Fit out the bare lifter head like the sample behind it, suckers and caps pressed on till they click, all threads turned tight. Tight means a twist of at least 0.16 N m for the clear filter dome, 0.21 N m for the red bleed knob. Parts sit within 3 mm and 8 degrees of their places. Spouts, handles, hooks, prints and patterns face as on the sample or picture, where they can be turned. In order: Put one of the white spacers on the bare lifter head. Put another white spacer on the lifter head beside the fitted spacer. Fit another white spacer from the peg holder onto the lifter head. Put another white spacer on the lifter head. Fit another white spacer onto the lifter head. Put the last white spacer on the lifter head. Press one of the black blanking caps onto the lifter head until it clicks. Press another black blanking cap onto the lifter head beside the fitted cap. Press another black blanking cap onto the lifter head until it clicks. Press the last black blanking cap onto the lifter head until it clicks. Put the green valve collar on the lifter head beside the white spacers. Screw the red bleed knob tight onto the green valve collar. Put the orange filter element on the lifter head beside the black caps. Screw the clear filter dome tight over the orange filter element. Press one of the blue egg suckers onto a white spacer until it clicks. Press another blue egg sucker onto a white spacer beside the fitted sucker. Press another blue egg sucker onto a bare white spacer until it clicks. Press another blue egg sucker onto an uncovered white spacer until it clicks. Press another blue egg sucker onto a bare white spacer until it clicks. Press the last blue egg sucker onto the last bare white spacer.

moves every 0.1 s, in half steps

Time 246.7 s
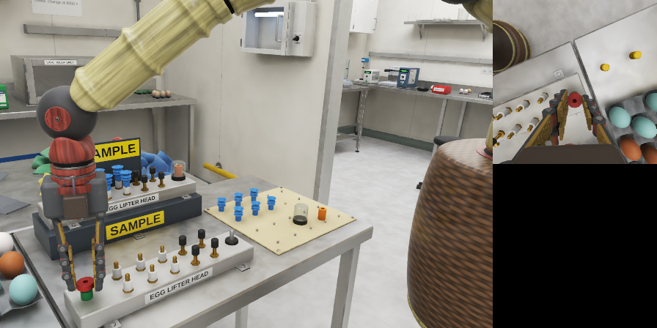C518 R436595392500600500404500474027e525468400

R504496500502612500500
R504496500502612498500
R504496500502614498500
R504496500500614500500
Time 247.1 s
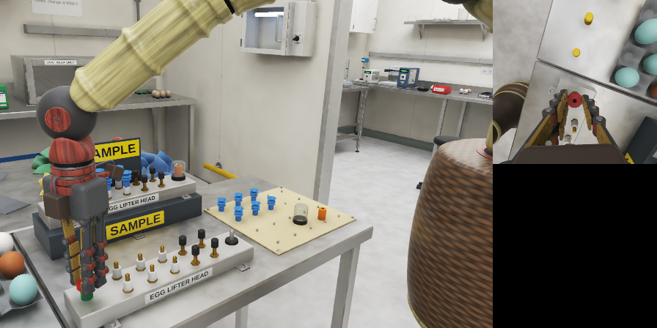C518 R436595392500600500415500553027e525468400

R504496498500614500500
R504496498500614500500
R504496498500614500500
R504496498502612500500
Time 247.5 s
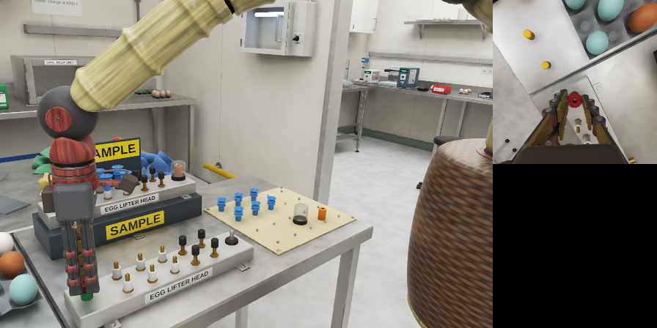C518 R436595392500600500482500598027e525468400

R504496500502612500500
R502496500502614500500
R502496500502614500500
R502496500502614498500
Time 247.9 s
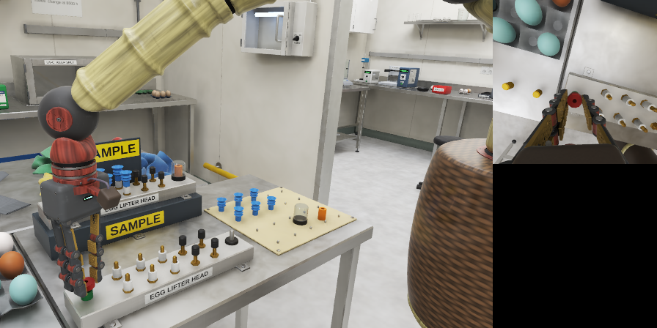C518 R436595392499600500560501580027e525468400

R502496500502614498500
R502496500502612498500
R502496500502612500500
R502496500502614500500
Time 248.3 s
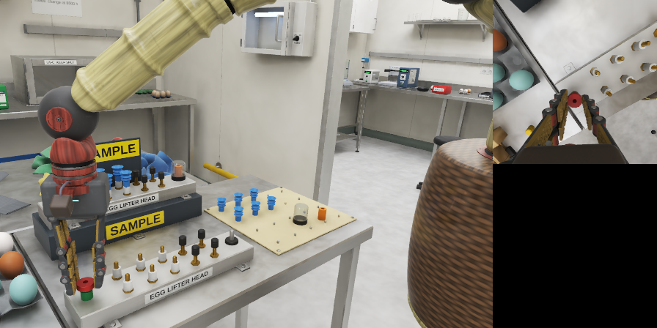C518 R436595392500600499600501510027e525468400

R502496500502614498500
R502496500502612498500
R502496500502612498500
R502496500500614500500
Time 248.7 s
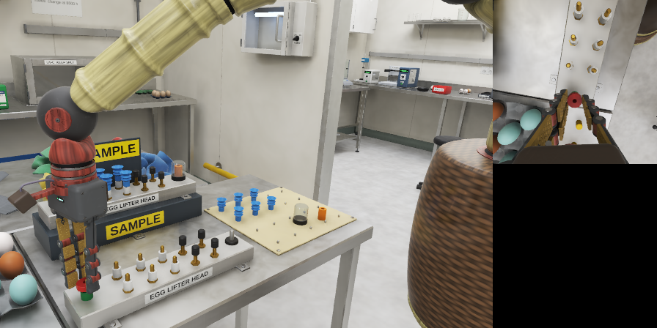C518 R436595392500600500575500434027e525468400

R502496500500606500500
R504496500500568500500
R504496500500526500500
hold
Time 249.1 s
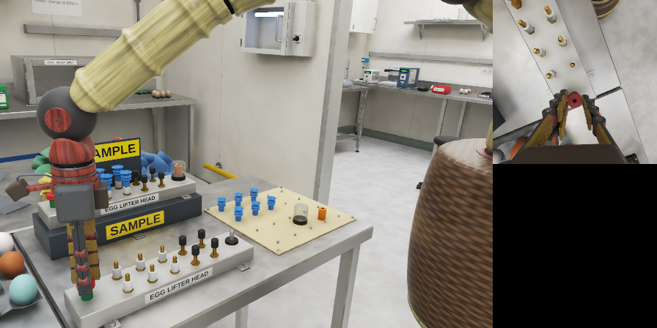C518 R436595392500600500533500405027e525468400

hold
R504496500500500500511
hold
hold
hold
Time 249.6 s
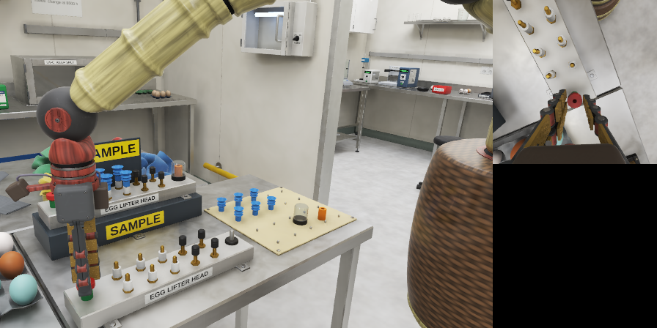C518 R436595392500600500533500405036e525468400

hold
hold
R504494500500492500500
R504494500500456500500
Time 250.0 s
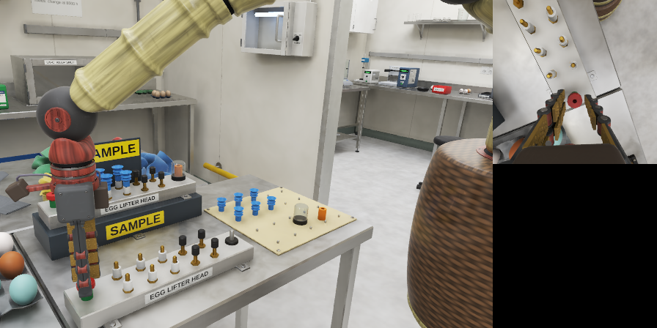C518 R436595392500600500538500407039e525468400

R502496500500418502500
R502496500500398502500
R504496500500394500500
R504496498500394500500
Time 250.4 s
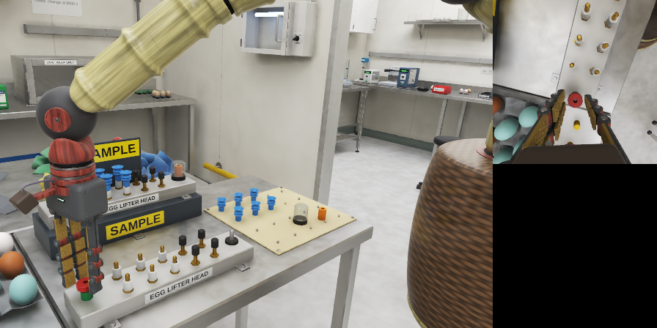C518 R436595392500600500590500457039e525468400

R504496498498394500500
R504494500498392500500
R504494502500392500500
R504496500500394500500
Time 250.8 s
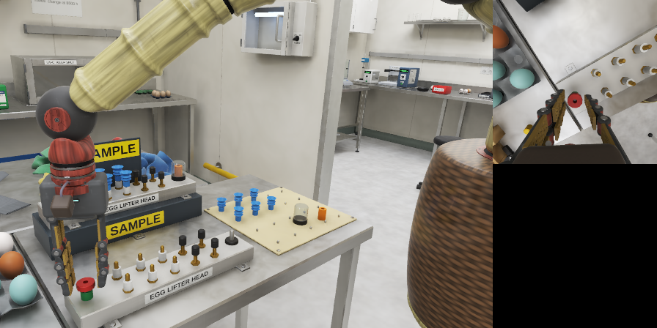C518 R436595392500600500594500533039e525468400

R504496498498394500500
R504496500498394500500
R502496500498394502500
R504496500500394502500
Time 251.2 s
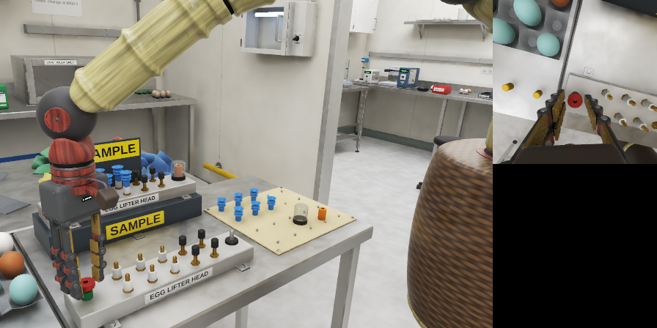C518 R436595392500600500544500590039e525468400

R504496500500392500500
R504496500500392500500
R504496500498394500500
R504494500498394500500
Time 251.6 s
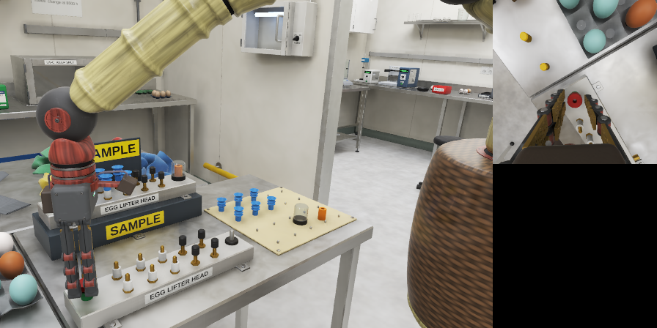C518 R436595392500600500468500595039e525468400

R504494500500394502500
R504496500500394502500
R504496498500394500500
R504496498500392500500
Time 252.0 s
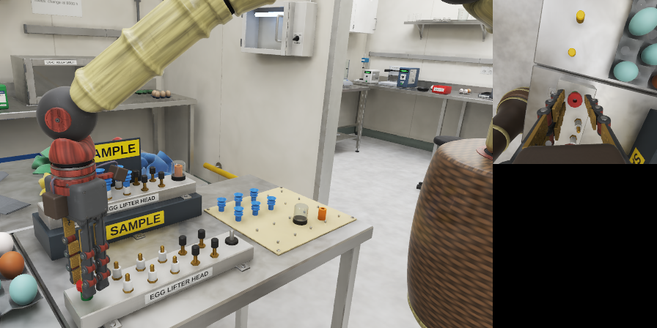C518 R436595392500600500416500554039e525468400

R502496498498392500500
R502496500498394500500
R504496502500402502500
R504494500500436502500
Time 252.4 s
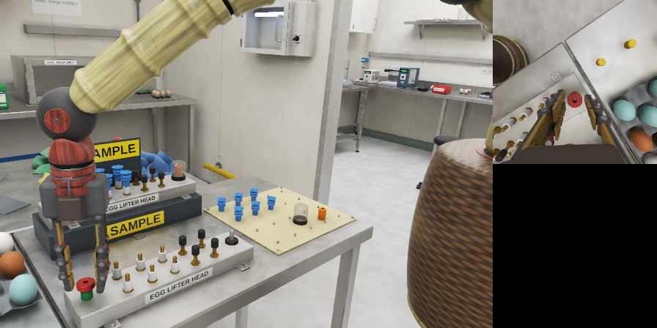C518 R436595392500600500403500474039e525468400

hold
hold
R504498500500500500461
hold
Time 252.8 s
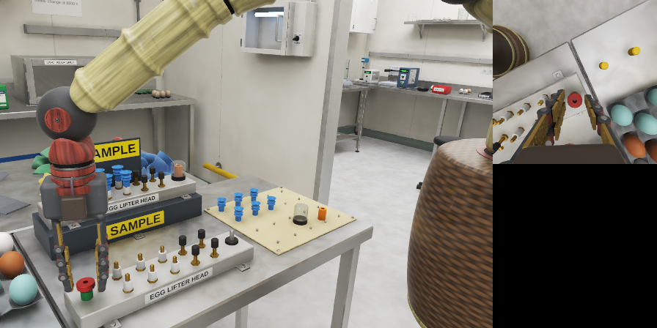C518 R436595392500600500405500469039e525468400

hold
hold
hold
hold
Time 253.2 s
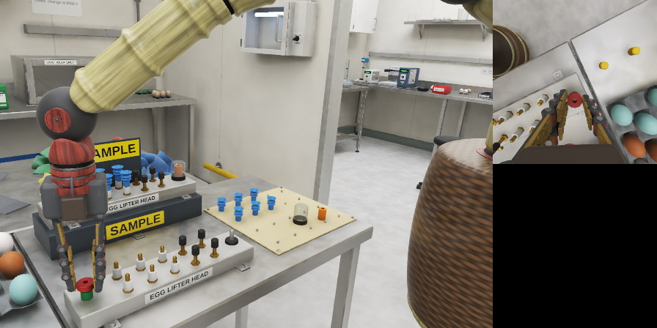C518 R436595392500600500405500470029e525468400

hold
hold
hold
hold
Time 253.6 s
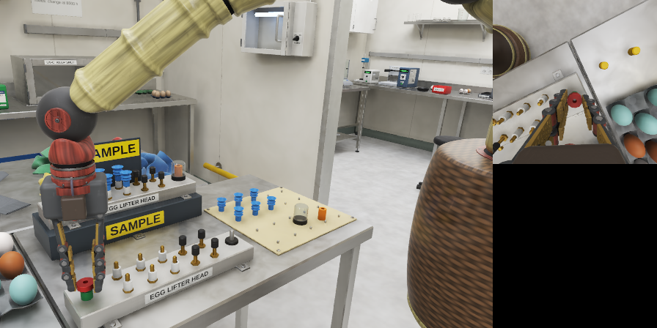C518 R436595392500600500405500470028e525468400

hold
hold
R504494500500542500500
R504496500500584500500
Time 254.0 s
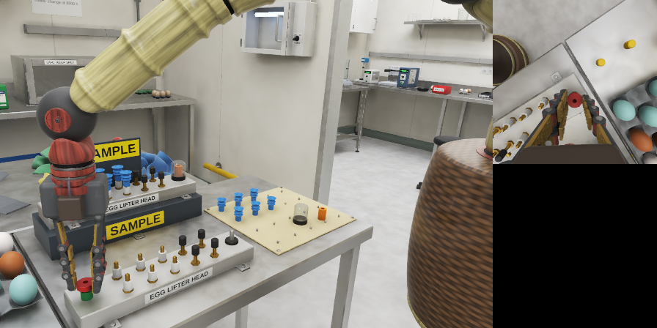C518 R436595392500600500401500489027e525468400

R504494500500604500500
R504494500502604500500
R504494498502604500500
R504494498500602500500
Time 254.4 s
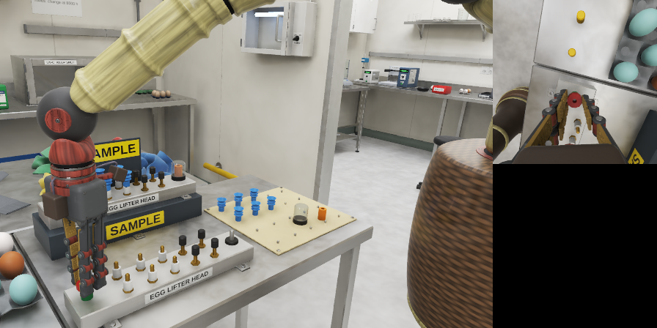C518 R436595392500600500420500561027e525468400

R504494498500604500500
R504494500500604500500
R504494498500604500500
R504494498502604500500
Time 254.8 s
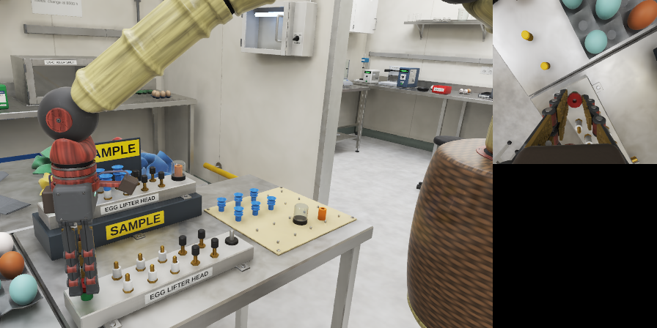C518 R436595392500600500475500597027e525468400

R502494498502604500500
R502494498502602500500
R502494500502602500500
R502494500502604500500
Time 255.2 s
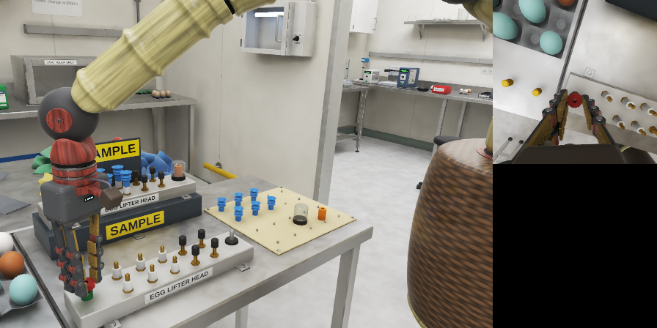C518 R436595392500600500556501583027e525468400

R502494500502604498500
R502494500502604498500
R502494500502604498500
R502494500502604500500
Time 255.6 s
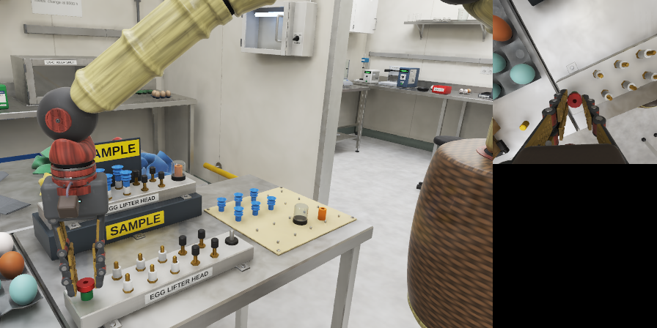C518 R436595392500600500597500523028e525468400

R502494500502606500500
R502494500502600500500
R504494500500566500500
hold
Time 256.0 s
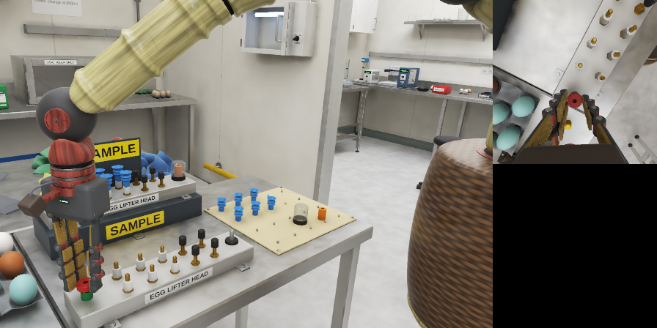C518 R436595392500600500595500468028e525468400

hold
hold
R502494500502502500512
hold
hold
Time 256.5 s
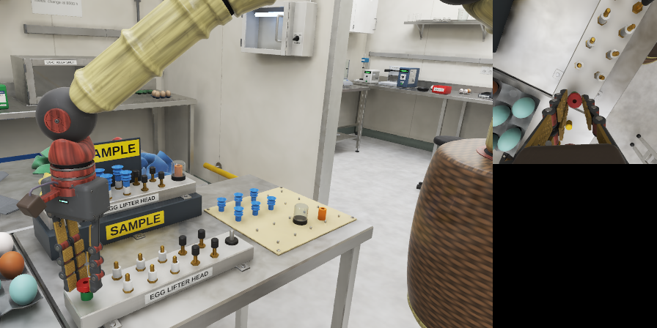C518 R436595392500600500595500467027e525468400

hold
hold
R504496500
hold
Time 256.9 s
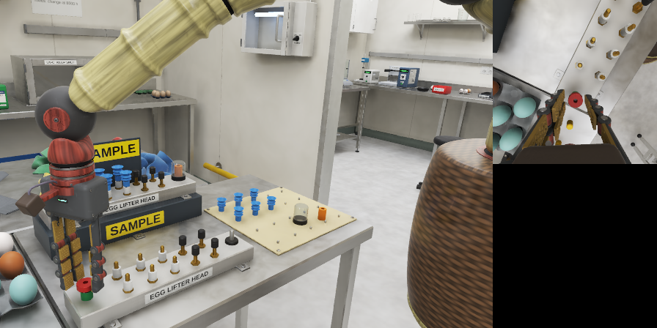C518 R436595392500600501594500467039e525468400

hold
R504488500
R506474500
R522460513
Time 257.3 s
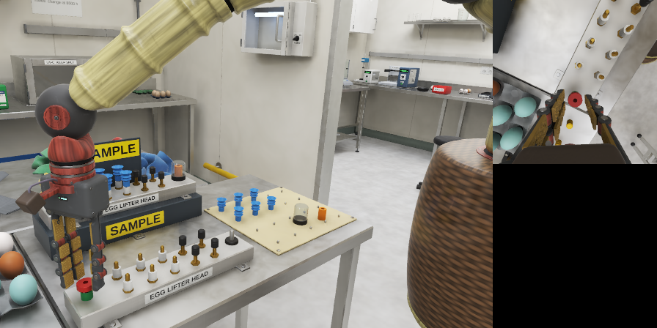C518 R436593392500600501594500467040e525467400

R547452534500496500500
R568456555498492500500
R582472567498488500500
R589490571500484500500
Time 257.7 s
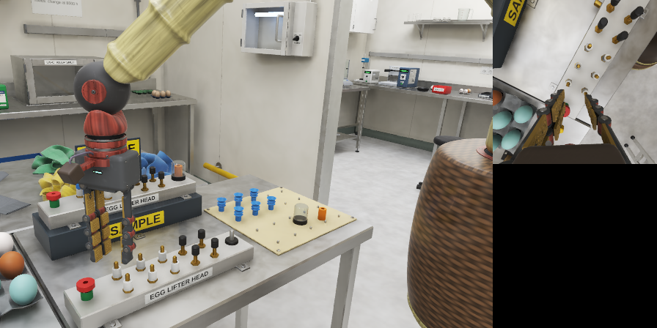C518 R448586402499600500596501472040e532451406

R589498571500478498500
R589500571500476498500
R589500571502476498500
R589500571502474500497
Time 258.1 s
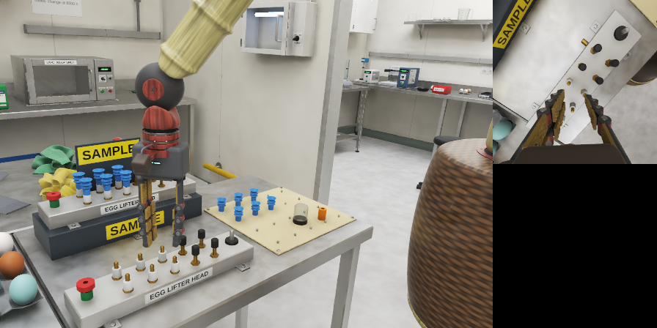C518 R467587418499600500599500488040e539440414

R589500571500474500500
R591500571500476498496
R591500571502476498500
R589500571502474498500
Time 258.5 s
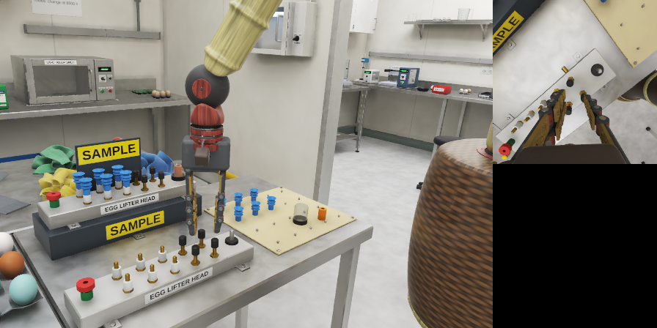C518 R486588433499600500600501507036e547433423

R587500571500474498500
R589500571500474500500
R589498573500474500500
R591500571502476498500
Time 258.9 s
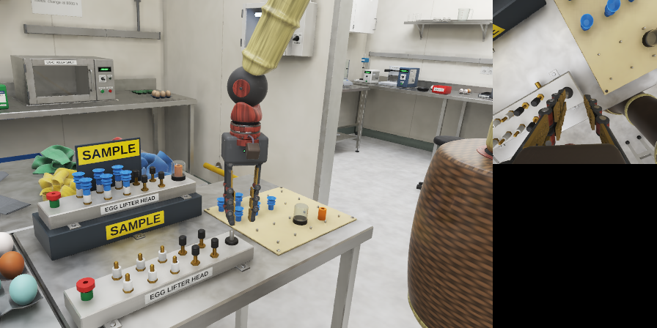C518 R504588449499600499597501526036e555429433

R589500571502476498500
R589502569502474498500
R587500571500474500500
R587500571500474500500
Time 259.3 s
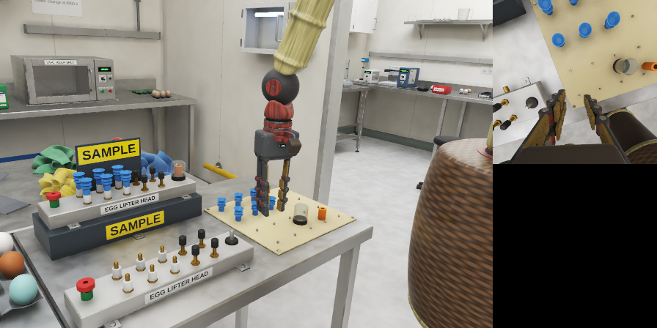C518 R523589464499600500590501543036e564426444

R589500573502474500500
R589500573502476498500
R589500571502478498500
R585502569502480500500
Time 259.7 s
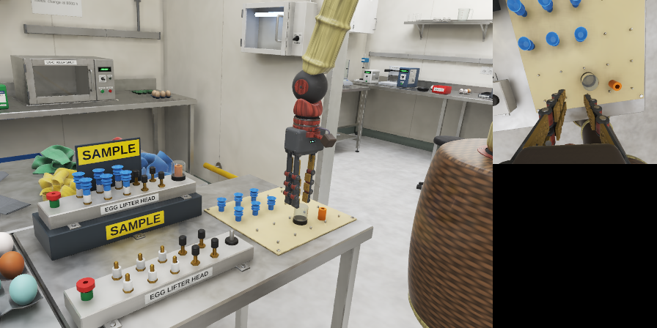C518 R539590478499600499582501557036e574425455

R584504567502484500500
R574508561500490498500
R560514550
R541520534502498498500
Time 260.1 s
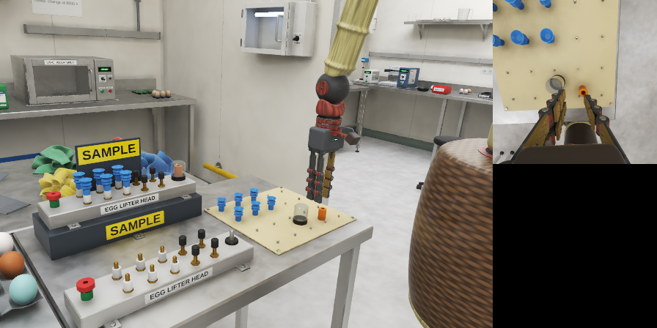C518 R557592492499600499576501565036e582426465

R521520517
R508514506
hold
hold
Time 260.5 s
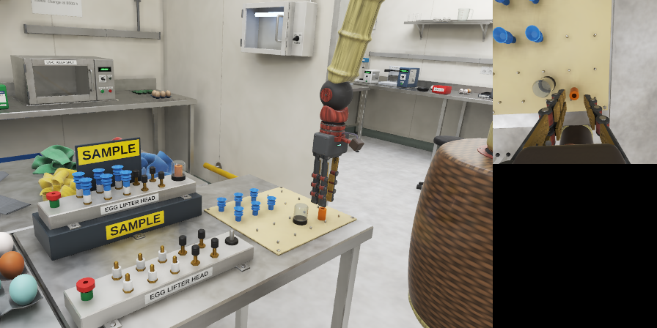C518 R559596495500600500576500565036e583429467

hold
hold
R502508498
R502518498
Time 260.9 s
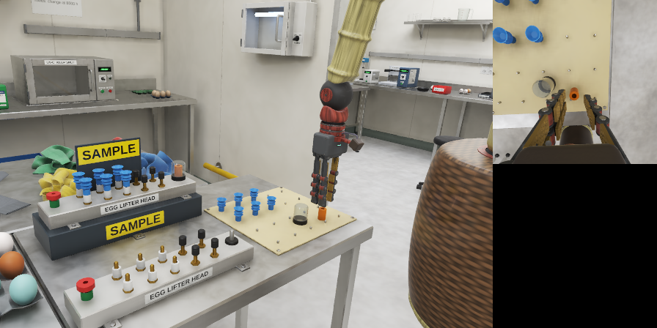C518 R559596495500600500576500565036e582429468

R502530498
R502534500
R502526500
R502512500
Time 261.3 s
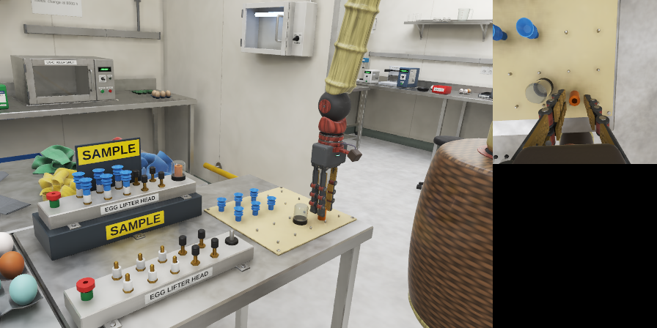C518 R559603495500600500576500565036e580435470

hold
hold
hold
R504498500500500500464
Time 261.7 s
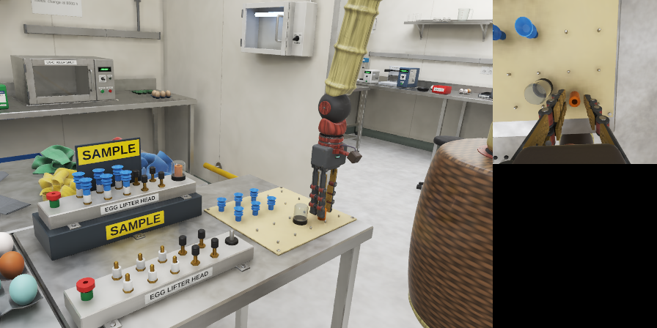C518 R559604495500600500576500565036e580435470

hold
hold
hold
R502496498
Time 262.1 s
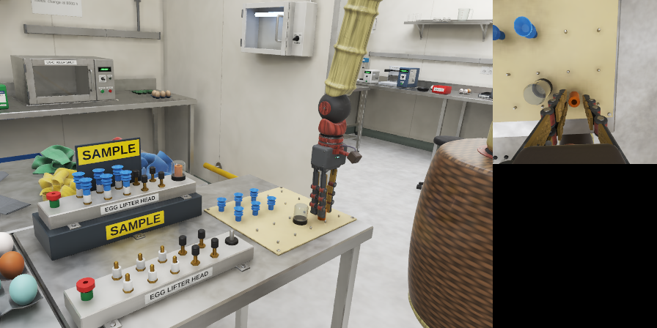C518 R559604495500600500576500565028e580435471

hold
hold
hold
hold
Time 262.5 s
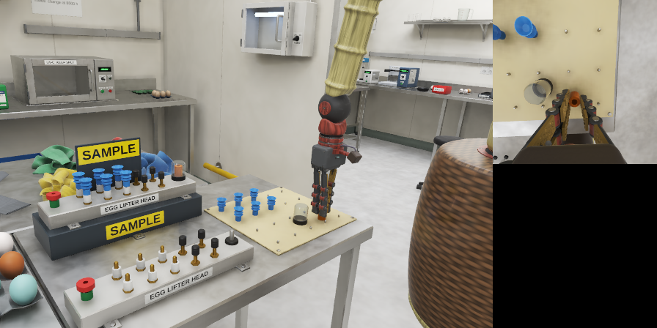C518 R559604495500600500576500565020e580435470

hold
hold
hold
R502482500
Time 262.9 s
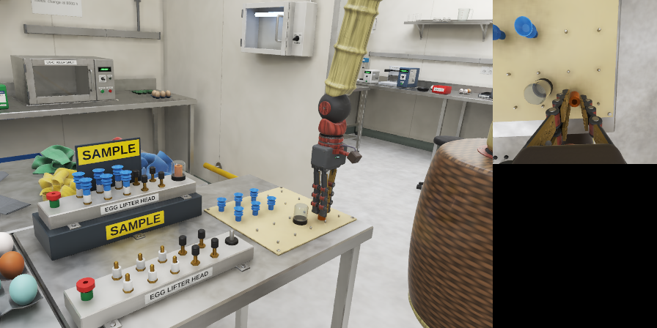C518 R559604495500600500576500565019e580435470

R500466498
R490440492
R479426477
R455424462
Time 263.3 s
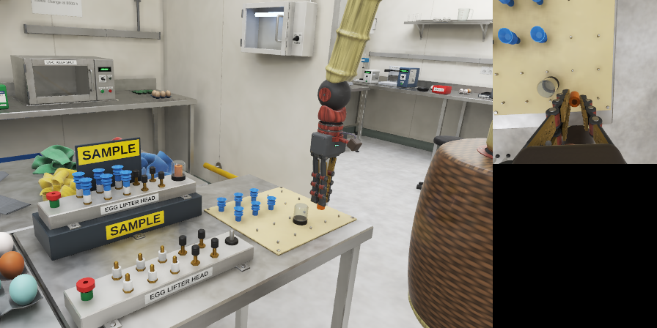C518 R557593493500600501576500565019e582427464

R436440448
R422460437
R416476433
R417488431
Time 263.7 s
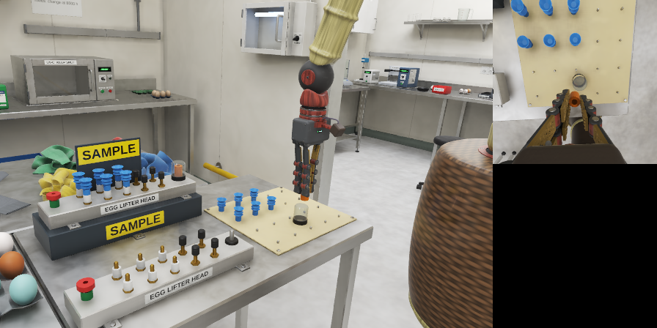C518 R541584480501600501576499565019e576421452

R419494431
R419496431
R417496431
R415496429
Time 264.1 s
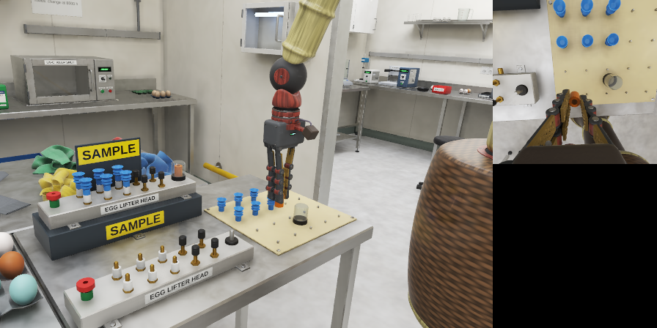C518 R523583466501600501576499565019e567422442

R417498429
R418498433
R424500437
R436502446
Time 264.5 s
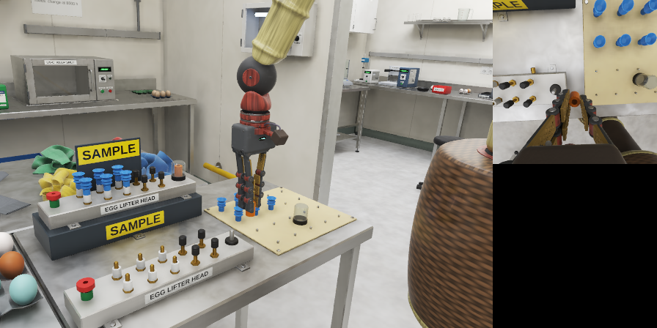C518 R506584452501600501576499565019e558425433

R450504458
R469508473
R487508485
R498506494
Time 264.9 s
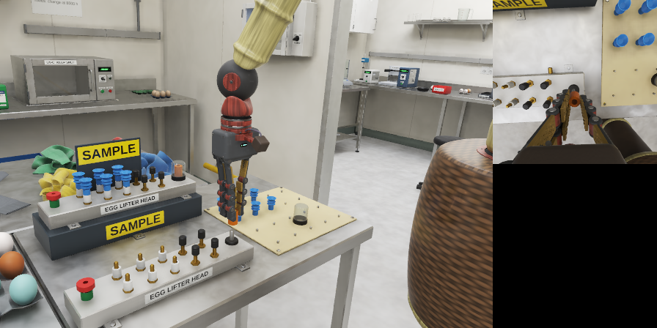C518 R498586445500600500576500565019e553429430

hold
hold
hold
R504504498
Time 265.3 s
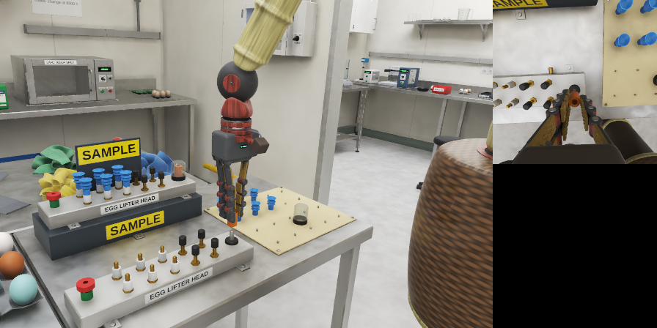C518 R497586445500600500576500565019e553429430

R504512498
R504516498
R502514500
R504516500
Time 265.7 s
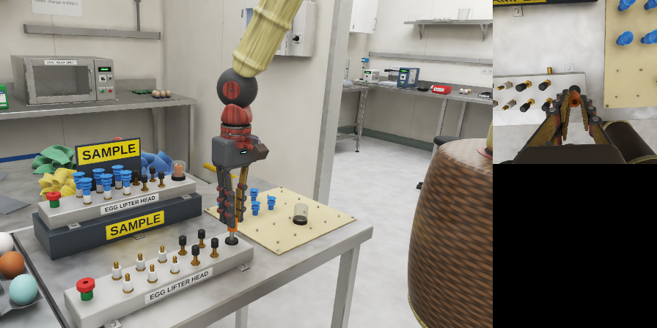C518 R497590445500600500576500565019e552432430

R504518500
R504518500
R502516500
R502510500
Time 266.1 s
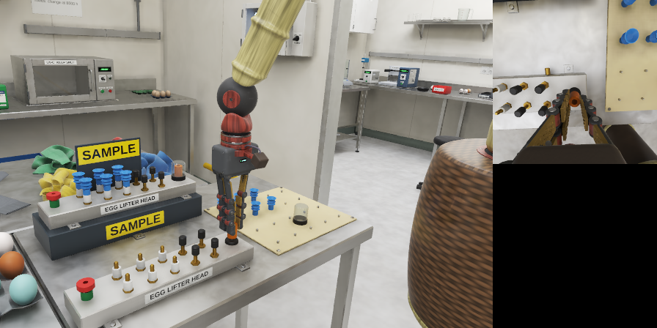C518 R498594445500600500576500565019e550435431

R504504500
hold
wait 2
R502496498500500500514
hold
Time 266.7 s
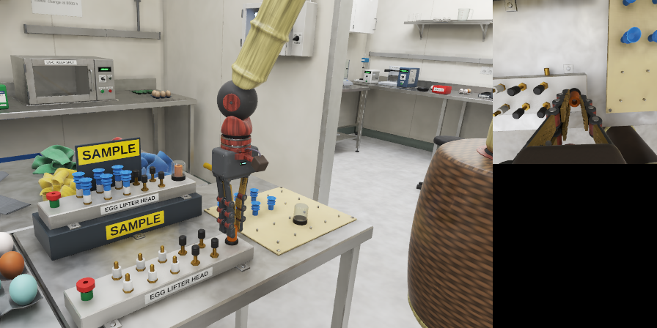C518 R497595445500600500576500565019e549435431

hold
hold
hold
hold
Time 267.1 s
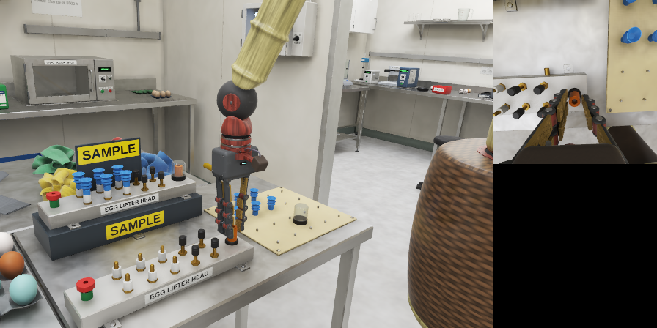C518 R497595445500600500576500565028e549435431

hold
R504498500
R504490500
R504478500
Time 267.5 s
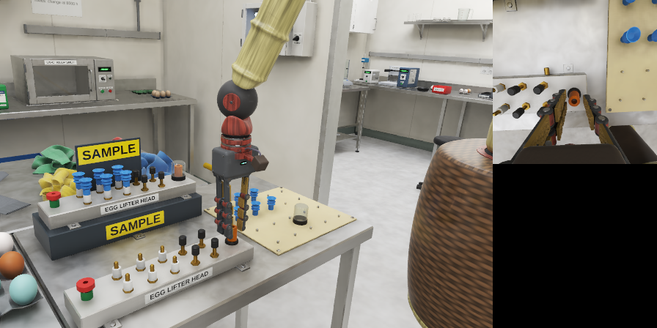C518 R498595445500600500576500565033e549435431

R512464510500496500500
R531458525500492500500
R545464540500482500503
R552476546500472500500
